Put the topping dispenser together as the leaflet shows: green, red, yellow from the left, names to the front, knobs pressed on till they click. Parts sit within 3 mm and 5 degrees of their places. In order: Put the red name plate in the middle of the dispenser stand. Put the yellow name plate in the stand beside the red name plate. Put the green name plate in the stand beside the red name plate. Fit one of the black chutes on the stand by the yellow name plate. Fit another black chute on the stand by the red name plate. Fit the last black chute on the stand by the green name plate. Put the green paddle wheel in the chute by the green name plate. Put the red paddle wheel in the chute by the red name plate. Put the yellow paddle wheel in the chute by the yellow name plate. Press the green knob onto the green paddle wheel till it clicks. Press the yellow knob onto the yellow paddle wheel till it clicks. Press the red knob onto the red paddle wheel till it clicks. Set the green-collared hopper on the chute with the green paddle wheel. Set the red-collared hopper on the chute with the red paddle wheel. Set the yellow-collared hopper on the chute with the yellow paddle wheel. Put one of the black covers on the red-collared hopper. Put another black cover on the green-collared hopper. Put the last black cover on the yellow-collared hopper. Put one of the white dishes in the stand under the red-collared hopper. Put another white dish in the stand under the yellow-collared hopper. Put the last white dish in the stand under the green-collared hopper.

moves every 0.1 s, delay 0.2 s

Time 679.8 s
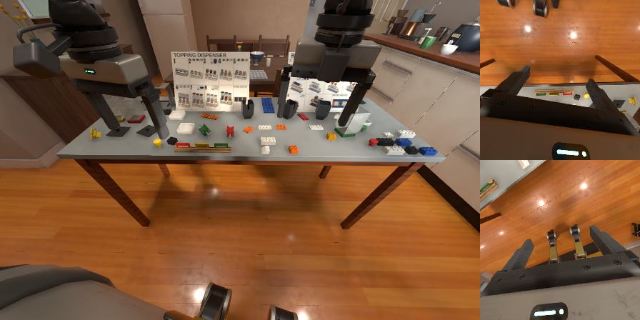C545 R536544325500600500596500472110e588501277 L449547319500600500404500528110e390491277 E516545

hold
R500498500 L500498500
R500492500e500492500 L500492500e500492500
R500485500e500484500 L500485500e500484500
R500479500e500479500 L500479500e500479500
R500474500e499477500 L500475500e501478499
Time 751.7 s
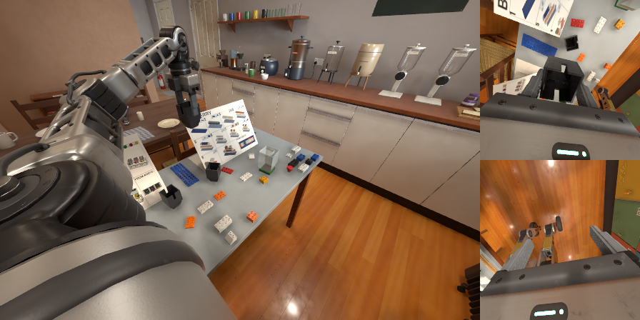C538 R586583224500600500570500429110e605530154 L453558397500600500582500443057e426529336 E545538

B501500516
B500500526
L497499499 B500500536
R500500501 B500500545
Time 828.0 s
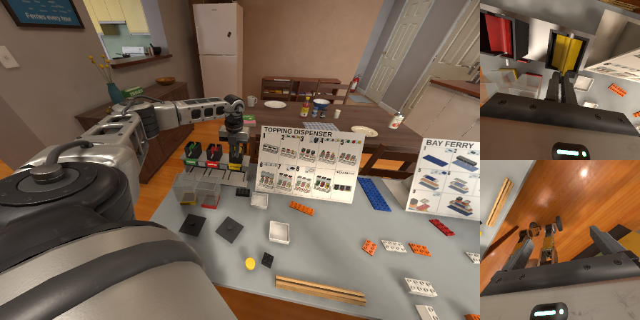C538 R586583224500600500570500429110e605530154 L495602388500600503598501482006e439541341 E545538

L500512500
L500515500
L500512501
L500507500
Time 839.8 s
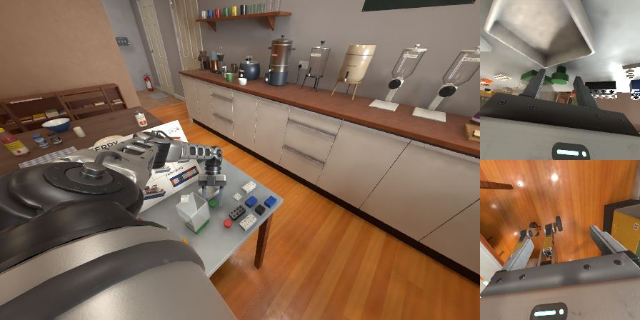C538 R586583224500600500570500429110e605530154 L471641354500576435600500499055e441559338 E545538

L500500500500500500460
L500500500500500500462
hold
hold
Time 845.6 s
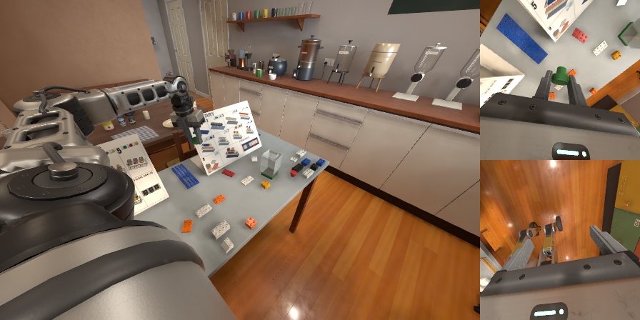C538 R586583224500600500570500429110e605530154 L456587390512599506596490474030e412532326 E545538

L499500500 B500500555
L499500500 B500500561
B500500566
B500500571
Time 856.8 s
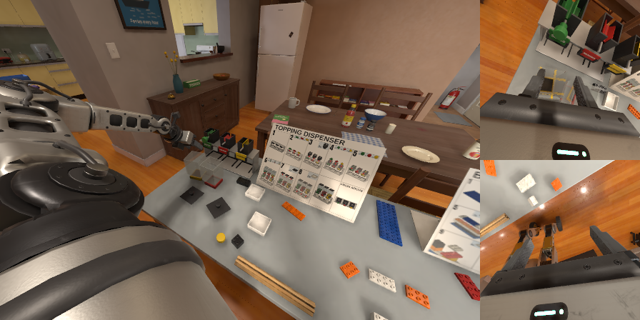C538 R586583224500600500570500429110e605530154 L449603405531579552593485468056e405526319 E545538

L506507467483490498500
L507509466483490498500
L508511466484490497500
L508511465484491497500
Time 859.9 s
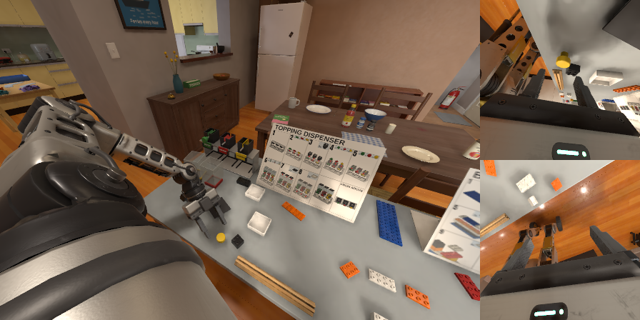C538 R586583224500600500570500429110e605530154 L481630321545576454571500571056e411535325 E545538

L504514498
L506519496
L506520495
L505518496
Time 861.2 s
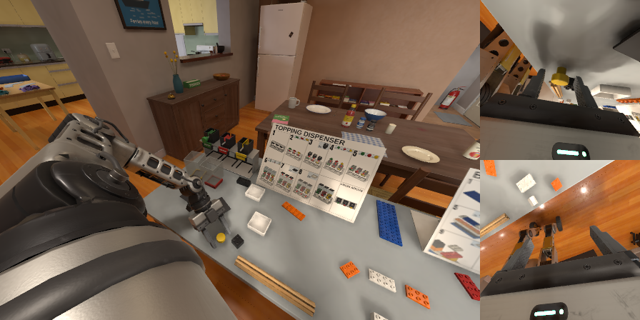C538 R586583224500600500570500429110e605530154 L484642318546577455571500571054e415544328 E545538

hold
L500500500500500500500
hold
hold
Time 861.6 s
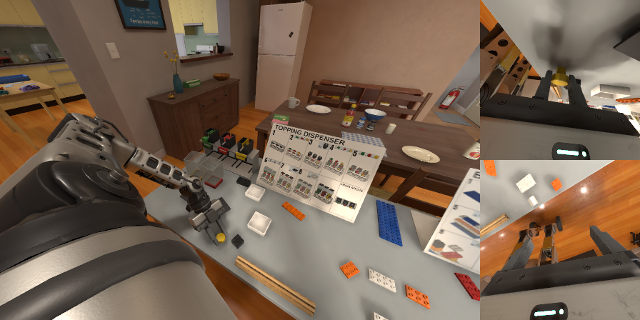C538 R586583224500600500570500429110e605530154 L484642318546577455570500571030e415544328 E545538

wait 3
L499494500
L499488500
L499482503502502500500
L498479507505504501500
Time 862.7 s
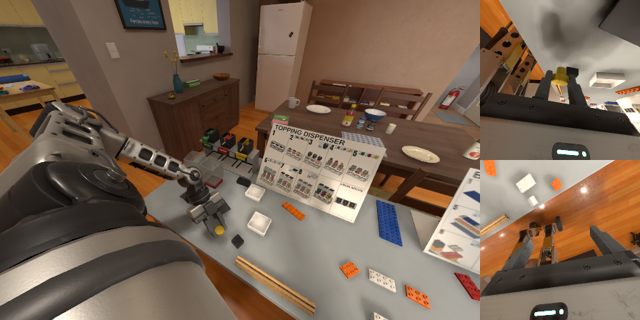C538 R586583224500600500570500429110e605530155 L483633322543581459574495567030e412537326 E545538

L496499524516509502500
L496498525516509502500
L497496526516510502500
L497494526516510502500
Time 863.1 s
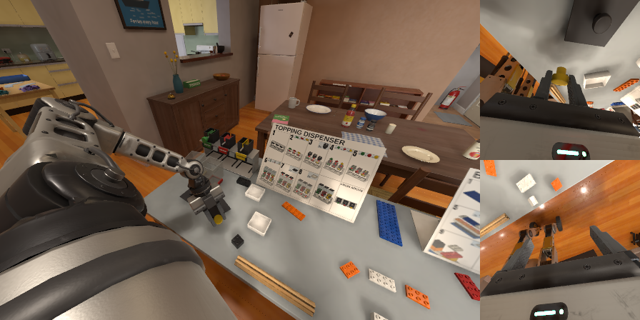C538 R586583224500600500570500429110e605530154 L481632332536589473583483554030e412535326 E545538

L498494526516509503500
L499493527516509503500
L500491528516510502500
L501489529516510502500
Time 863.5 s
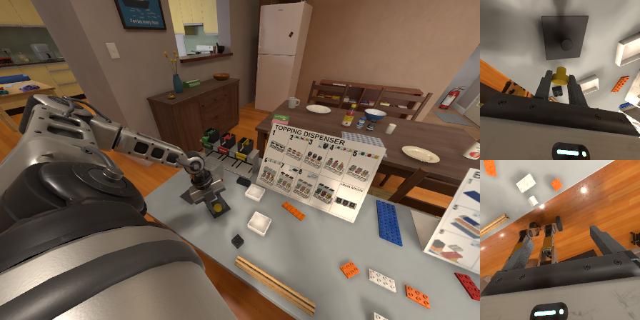C538 R586583224500600500570500429110e605530154 L480630343530595491590475536030e411534325 E545538

L502487528516509502500
L502486528515509502500
L503484528515510502500
L504483528516510502500
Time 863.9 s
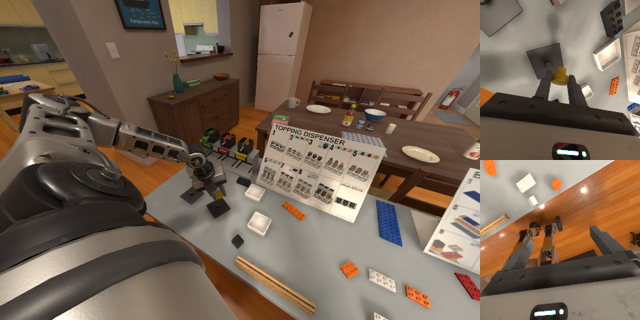C538 R586583224500600500570500429110e605530154 L481626354527596507594472518030e411533325 E545538

L505482527516509502500
L506481527516509502500
L507482526516509502500
L508483526516510502500
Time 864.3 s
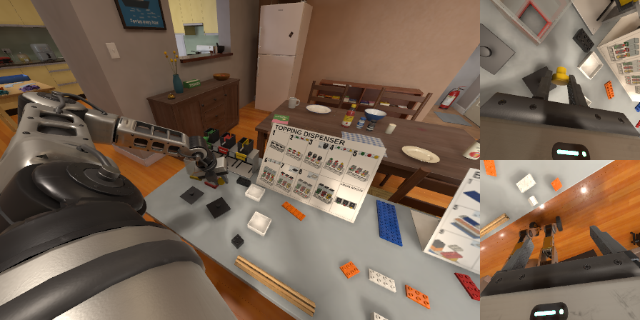C538 R586583224500600500570500429110e605530154 L482618368527592528596474495030e411532325 E545538

L508485525516510502500
L509486524516509502500
L510488523516509502500
L511489522516510502500
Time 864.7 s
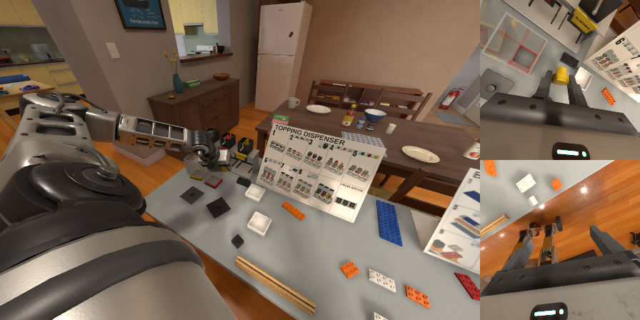C538 R586583224500600500570500429110e605530154 L485611378529586543595479477030e411533325 E545538

L512491522515510502500
L512494523515509502500
L513500524513508501500
L513506523510506501500
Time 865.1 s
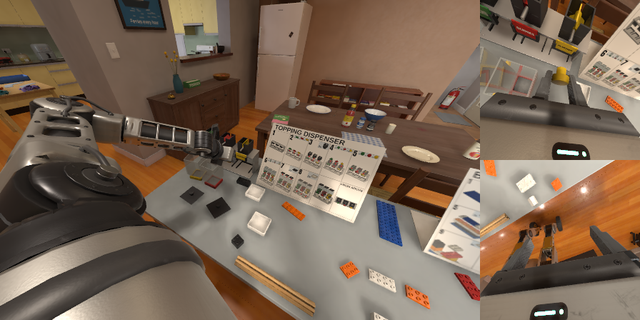C538 R586583224500600500570500429110e605530154 L490606389534573559590491458030e413535327 E545538

L510509517e512511509
L507509511
L504504506
L500503501500500500500
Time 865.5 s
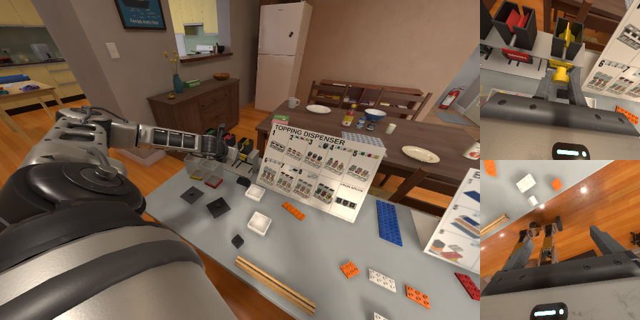C538 R586583224500600500570500429110e605530154 L496608398539565566586500449030e418541330 E545538

hold
hold
hold
hold
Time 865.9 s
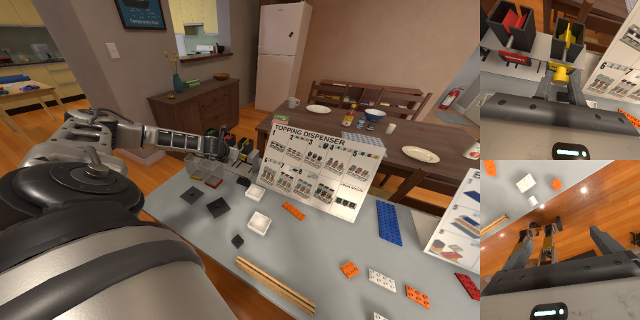C538 R586583224500600500570500429110e605530154 L497609400539564566586500449030e419542331 E545538

hold
L503500504
L505500508
L506499509
L505499508
L504500506
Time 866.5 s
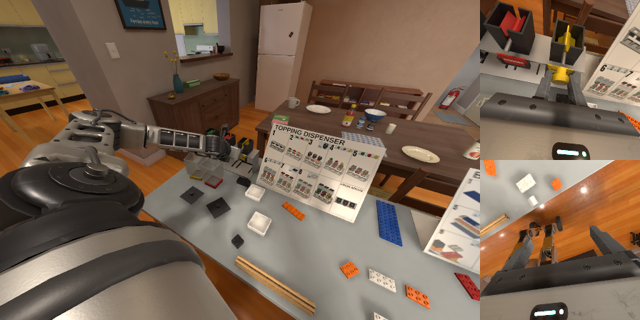C538 R586583224500600500570500429110e605530154 L498609402539564566586500450030e420543332 E545538

L503500505
L502500503
hold
hold
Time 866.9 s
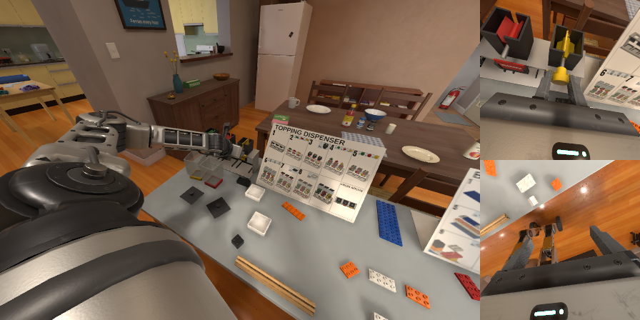C538 R586583224500600500570500429110e605530154 L500609404539564566586499449030e422544333 E545538

L500500500
L500500501500501500500
L502500503
L504500506
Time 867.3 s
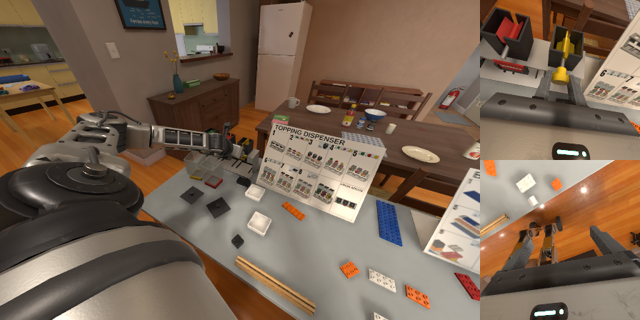C538 R586583224500600500570500429110e605530154 L500609405539564566586500449030e422545333 E545538

L504501507
L504502507
L505504508
L505505510
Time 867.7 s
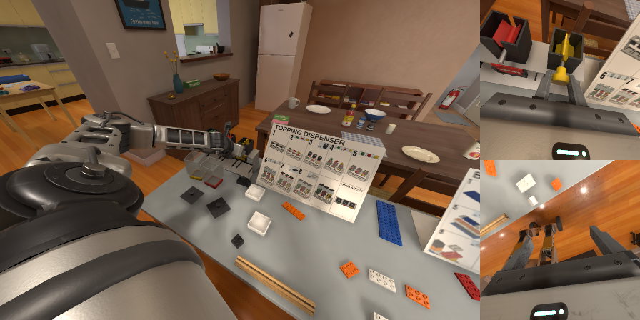C538 R586583224500600500570500429110e605530155 L501609406540564565586499449030e424545334 E545538

L505505510
hold
L503504506
L502502504
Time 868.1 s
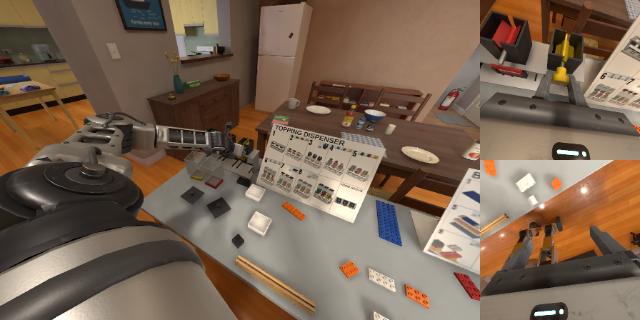C538 R586583224500600500570500429110e605530155 L501609408539565565586500449030e425546335 E545538

L500501501
L499499498
L498499496
L497499495
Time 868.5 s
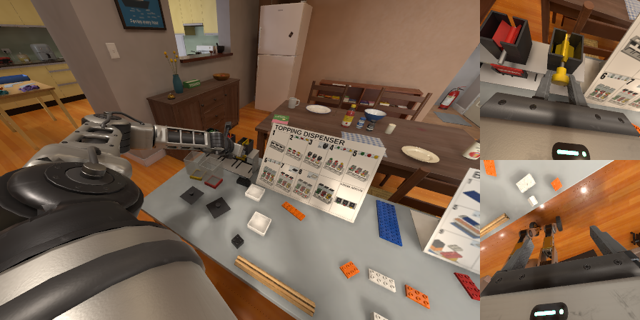C538 R586583224500600500570500429110e605530154 L501609407539564566586500449030e424546334 E545538

L497499497
hold
hold
hold
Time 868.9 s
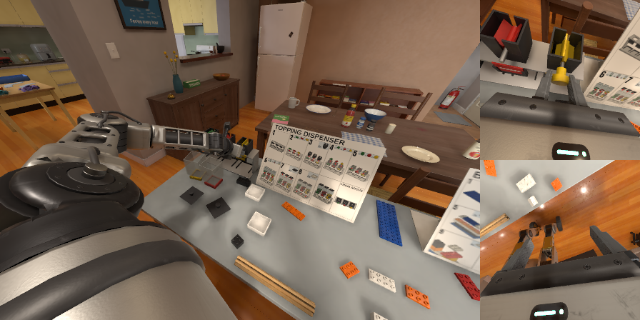C538 R586583224500600500570500429110e605530154 L500609405540564566586499449030e423545333 E545538

hold
L499501499
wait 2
L500500501
L501500503500500500500
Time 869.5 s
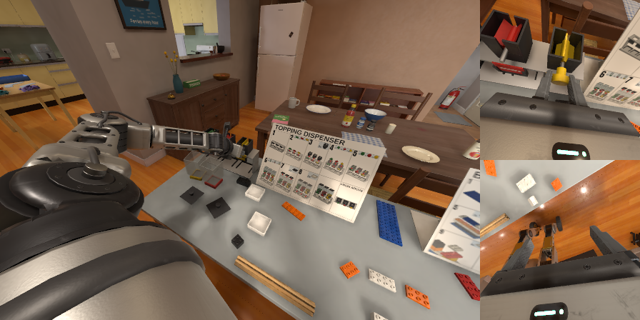C538 R586583224500600500570500429110e605530154 L500609405540564566586499449030e423545333 E545538

hold
L501499501500500499514
hold
L500499500
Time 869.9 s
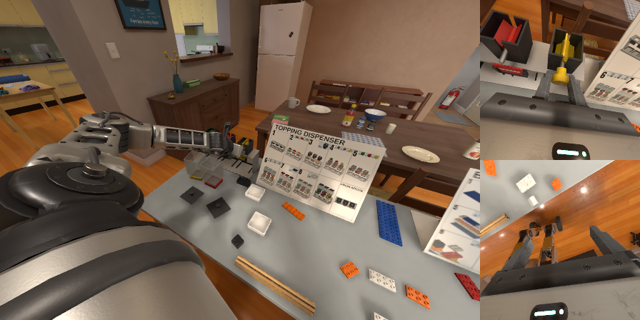C538 R586583224500600500570500429110e605530154 L500609406540564566586500449030e423545333 E545538

hold
L499500499
L496498493
L492495487
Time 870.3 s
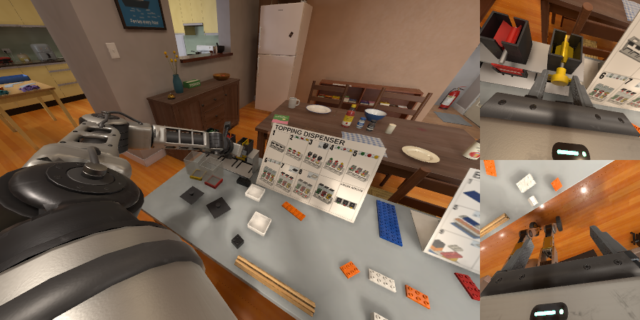C538 R586583224500600500570500429110e605530154 L500608406540564566586499449044e423545333 E545538

L488490479
L486487474501501501500
L491488477502504504500
L499491484504508507500
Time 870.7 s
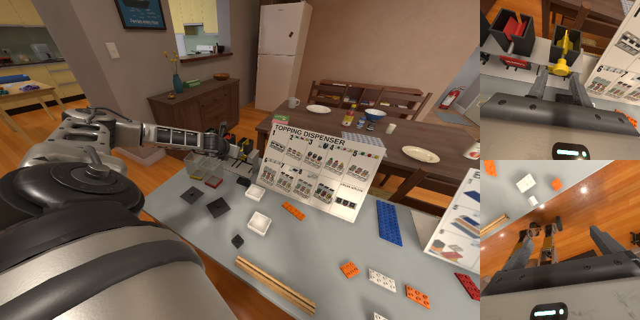C538 R586583224500600500570500429110e605530154 L496605399540564566586499449044e419542331 E545538

L506494490505511509500
R500500500 L510495494506512511500
L512495496507513512500
L513496497507514512500
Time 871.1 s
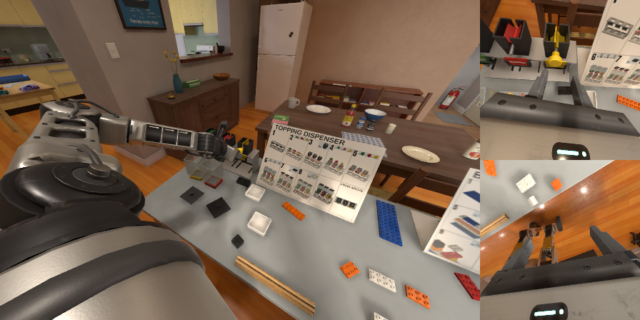C538 R586583224500600500570500429110e605530154 L496602393541564565579510440044e414537328 E545538

L513497497507514511500
L512498496507513511500
L512498496506513512500
L512497496506514512500
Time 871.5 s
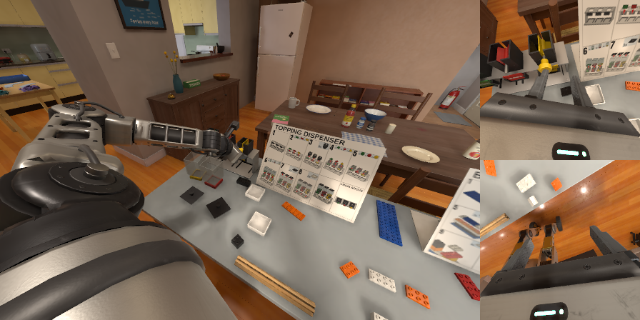C538 R586583224500600500570500429110e605530154 L502600391543565563560532427044e416539329 E545538

L511498497507514512500
L511499496507514511500
L511499496507513511500
L511500496507513512500
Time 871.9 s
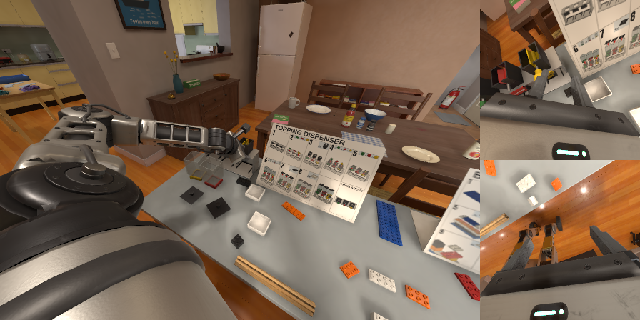C538 R586583224500600500570500429110e605530154 L507599389544566561537549421044e418540331 E545538

L511500497507514512500
L510500497507513512500
L510500496507513511500
L510501497507514511500
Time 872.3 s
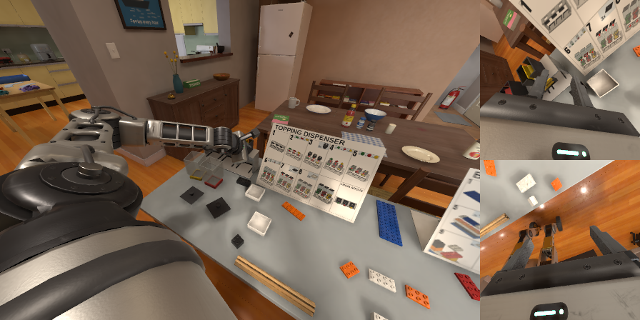C538 R586583224500600500570500429110e605530154 L511599388544567559514560421044e421542332 E545538

L510501497507514512500
L509501497506513512500e508500505
L508501497506512511500e508498505
L508500498506510509500e507500504
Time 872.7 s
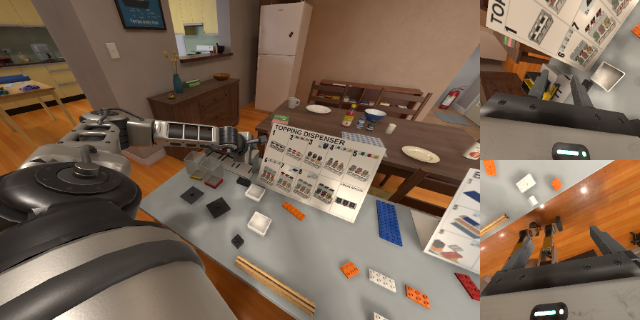C538 R586583224500600500570500429110e605530154 L516599386544569557483569429044e424544334 E545538

L506501498504507506500
L503501499502505504500
L501500499
hold
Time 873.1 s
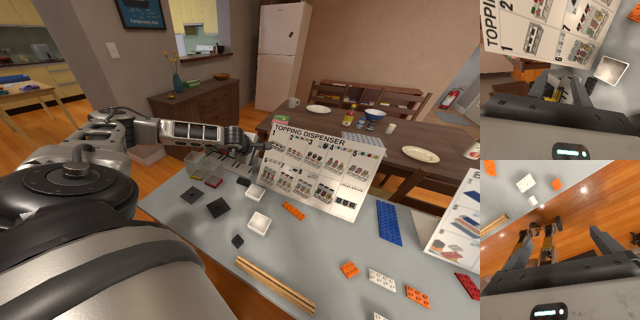C538 R586583224500600500570500429110e605530154 L519600385543571556466570438044e427544336 E545538

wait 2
B500500499
B500500493
B500500485
B500500476
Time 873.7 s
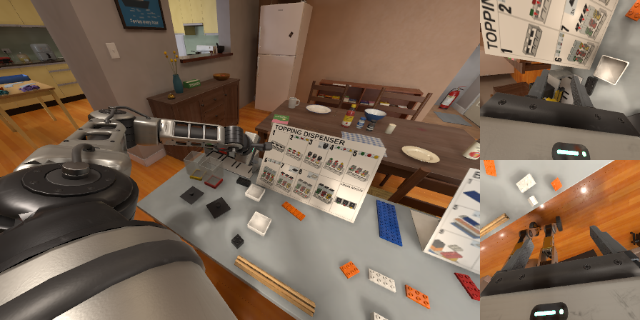C538 R586583224500600500570500429110e605530154 L519599385543571556464570438044e427544336 E545538

L501500500 B500500469
R500500499 B500500461
L501500500 B500500454
B500500448
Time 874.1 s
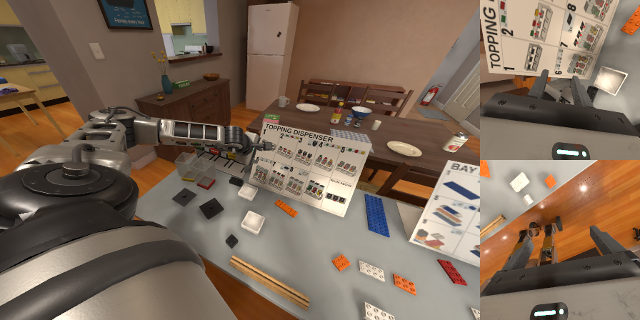C538 R586583224500600500570500429110e604530153 L519599385544571556464570438044e429544337 E545538

L501500500 B500500442
B500500436
B500500431
B500500427
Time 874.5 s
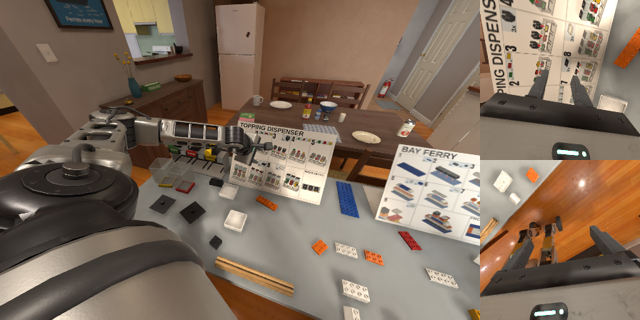C538 R586583224500600500570500429110e603530151 L519600385543571556464570438044e431544338 E545538

L500500499 B500500424
R500500499 B500500421
B500500419
L501500500 B500500418
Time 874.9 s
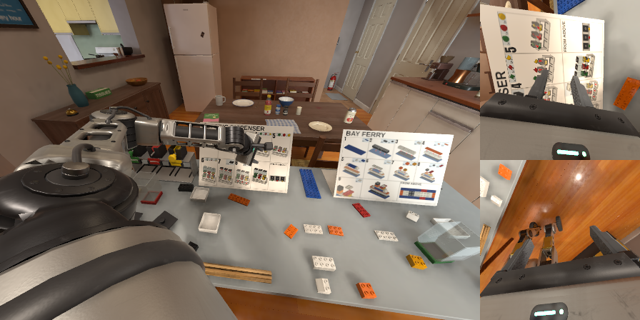C538 R586583224500600500570500429110e605530154 L520600385543571556464570438044e428544336 E545538

B500500417
B500500418
B500500419
B500500421
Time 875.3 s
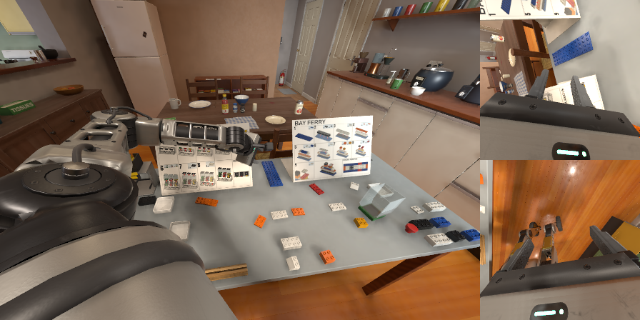C538 R586583224500600500570500429110e604530154 L520600385543571555464570438044e428544336 E545538

B500500424
B500500428
L499500500 B500500432
B500500436
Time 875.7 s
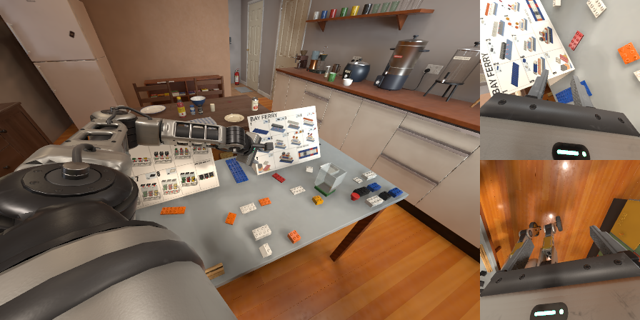C538 R586583224500600500570500429110e604530154 L520600385543571556464570438044e428544336 E545538

B500500442
R500500501 B500500449
L499500500 B500500455
B500500462
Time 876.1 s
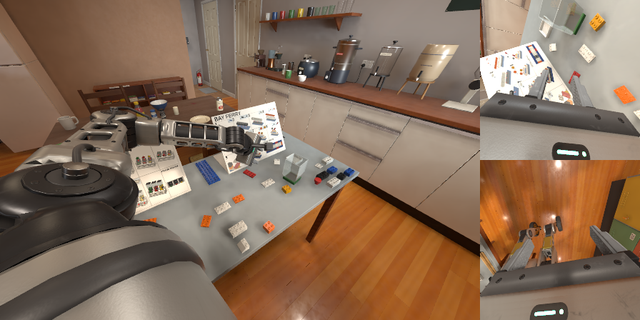C538 R586583224500600500570500429110e603530151 L520600385543571556464570438044e430544338 E545538

B500500470
L499499500 B500500478
B500500485
R500500501 L499500501
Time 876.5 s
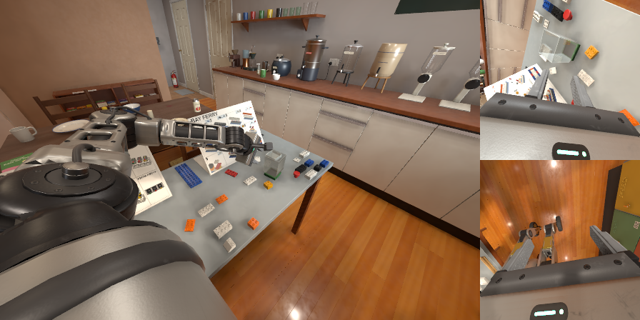C538 R586583224500600500570500429110e605530154 L519600385543571556464570438044e428544336 E545538

B507500498
B521500499
L501501501 B537500497
B548500497
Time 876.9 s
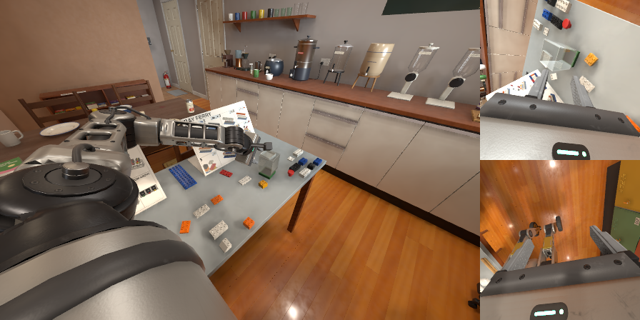C538 R587583224500600500570500429110e605530155 L519599386544571556465570438044e428544337 E545538

B552500497
B548500497
B537500497
B521500498
